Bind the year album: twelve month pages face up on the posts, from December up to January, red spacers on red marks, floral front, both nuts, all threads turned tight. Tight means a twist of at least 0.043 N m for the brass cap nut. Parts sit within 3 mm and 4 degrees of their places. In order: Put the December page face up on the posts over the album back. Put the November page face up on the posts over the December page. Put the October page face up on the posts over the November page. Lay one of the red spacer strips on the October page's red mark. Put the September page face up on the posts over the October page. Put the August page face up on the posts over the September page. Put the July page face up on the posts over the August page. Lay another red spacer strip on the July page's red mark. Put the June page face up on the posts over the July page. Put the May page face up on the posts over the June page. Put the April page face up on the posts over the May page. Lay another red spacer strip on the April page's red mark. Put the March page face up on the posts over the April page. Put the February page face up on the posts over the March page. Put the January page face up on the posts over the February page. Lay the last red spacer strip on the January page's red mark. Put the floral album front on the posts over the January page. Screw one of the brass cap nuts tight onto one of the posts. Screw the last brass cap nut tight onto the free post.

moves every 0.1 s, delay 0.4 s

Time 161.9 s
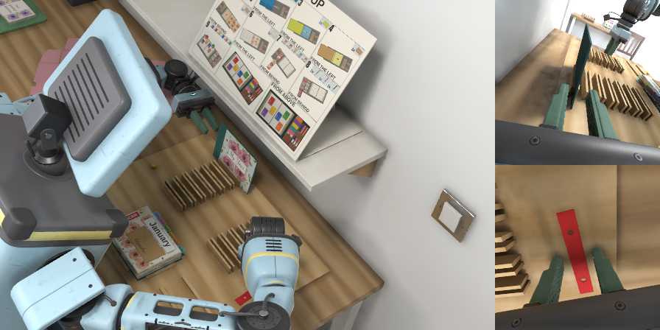C547 R543851474500600500565500424039e537775401 L514834592553515417418484445024e425812591

hold
hold
hold
hold
R500494500
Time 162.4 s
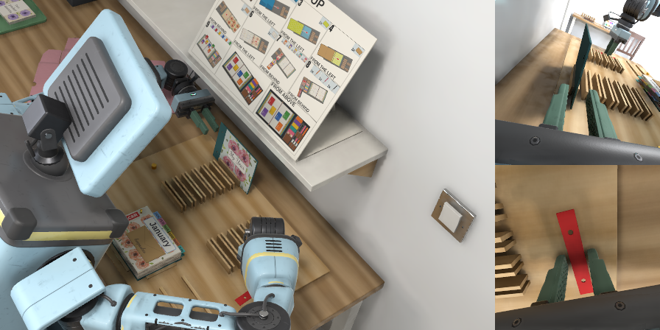C547 R543851474500600500565500424020e537775401 L514834592553515417418484445024e425812591

R499483500
R489477505
R472479513500501500500
R459483519500502500500e501487518
R453487521e501486524
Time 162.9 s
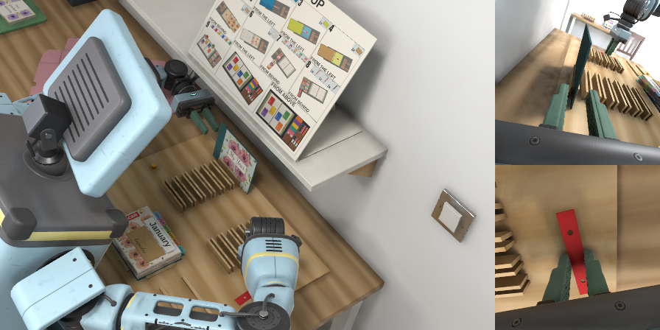C547 R543850474500600500565500424019e536774400 L514834592553515417418484445024e425812591

R452488521500502500500e500486529
R451489521500502501500
R451489522500502501500
R452491522500502501500
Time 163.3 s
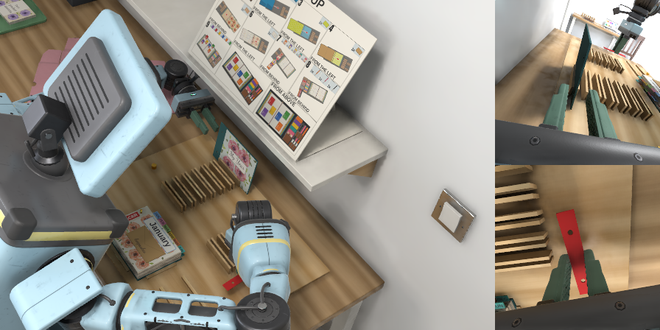C547 R530841480500600500564500423019e537768407 L514834592553515417418484445024e425812591

R452493522500502500500
R451496523500502500500e491490545
R451500524500502501500e487491548
R452504524500502501500e485495548
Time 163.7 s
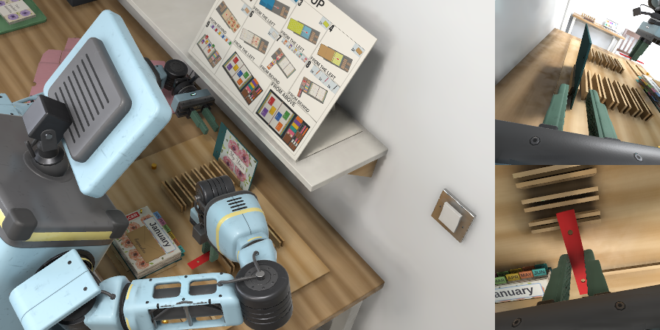C547 R510836490500600500561500421019e536764422 L514834592553515417418484445024e425813591

R453507524501502500500e482498548
R454507524501502500500e479500547
R459506521500502501500e479503541
R468505516e483502530
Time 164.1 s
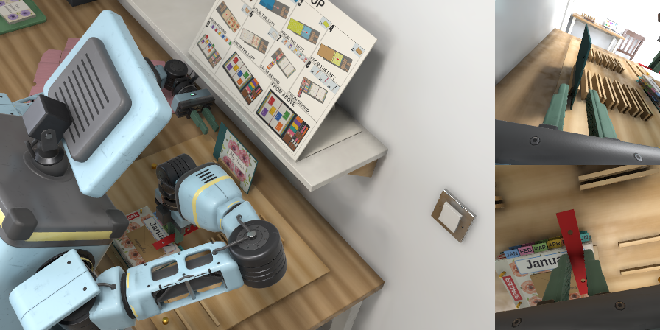C547 R489835500500600499559500419019e531760443 L514834592553515417418484445024e425812591

R481503509e488500518
R493501504e495500507
Re499500501
hold
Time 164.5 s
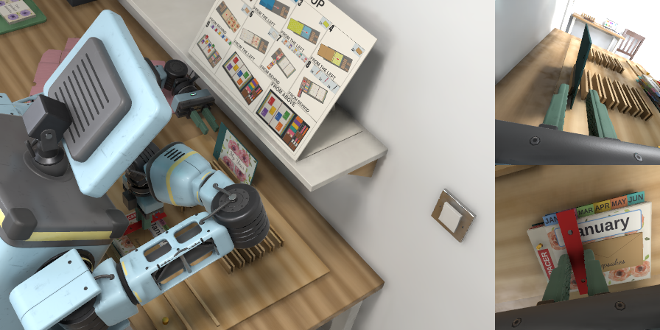C547 R471838511500600500557500418019e523761461 L514834592553515417418484445024e425813591

hold
hold
hold
hold
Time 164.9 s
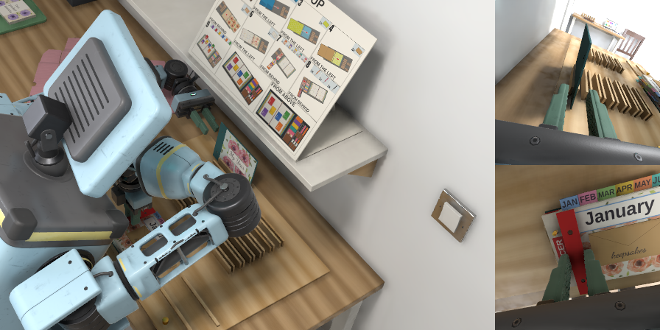C547 R468838512500600500557500418019e522760463 L514834592553515417418484445024e425813591

R501500499500501500500
hold
R500500500
hold
R499500501
R496501504
R493502508500499500500
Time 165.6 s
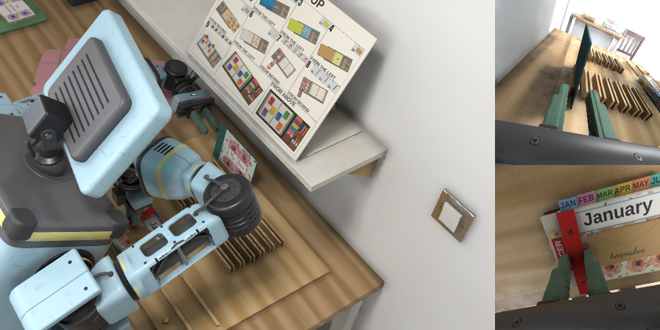C547 R468838512500600500556500417019e522760463 L514834592553515417418484445024e425813591

R492502511
R493502510
R496503506
R499505502
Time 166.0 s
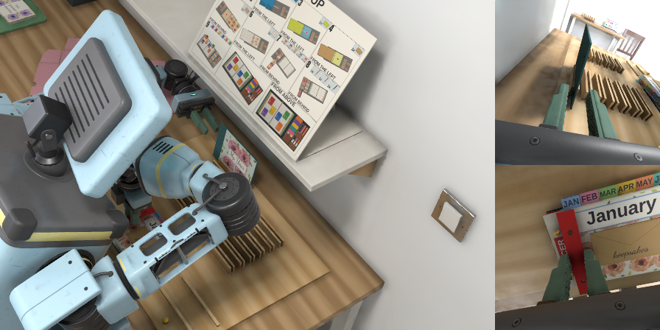C547 R467839514500600500556500417019e521761465 L514834592553515417418484445024e425813591

R500506500
R500506500
R500504500
hold
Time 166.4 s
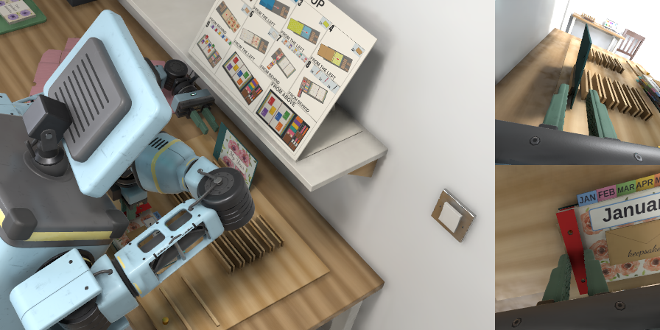C547 R465840517500600500557500418019e519762468 L514834592553515417418484445024e425813591

hold
R500501500 L505499493
R500503500 L510499485501500499493
L514499478502500498500
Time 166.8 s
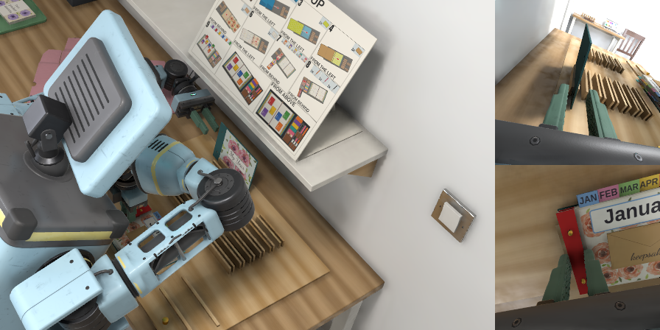C547 R465842517500600500557500418019e519763468 L514834592553515417418484445024e425813591

R500501500500500500511 L515499476502499497500
L513499479502499497500
L509500484502500497483
L505499491502500498500
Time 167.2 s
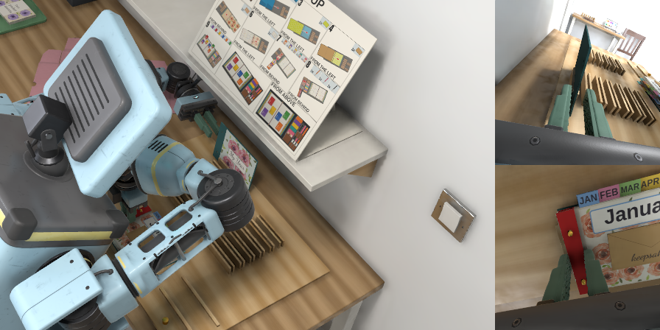C547 R465843517500600500557500418019e519763468 L518834586553516417418486445017e424814591

hold
hold
R500498500
R501490499502499500500
